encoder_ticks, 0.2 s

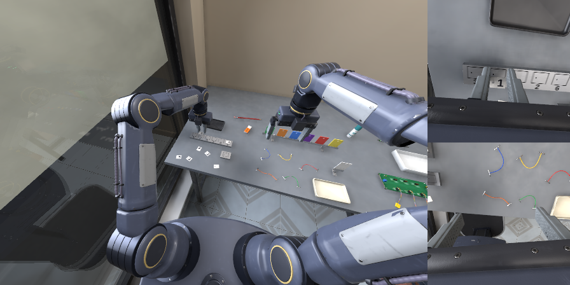R joints -5 12 8 91 -21 83 17, 428 -221 1021, 0 0 -100, 0 -100 0, 110. L joints -9 52 4 65 -25 69 11, 597 126 844, 0 0 -100, -18 -98 0, 24. Torso joints 421. Camera 49 7 1429, 62 6 -78, 10 -100 0
1989,2182,2137,3081,1805,2989,2238,110,1946,2643,2093,2786,1768,2832,2173,24,421

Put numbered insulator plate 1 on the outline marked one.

1989,2182,2137,3081,1805,2989,2238,110,1952,2655,2090,2796,1766,2808,2175,22,421
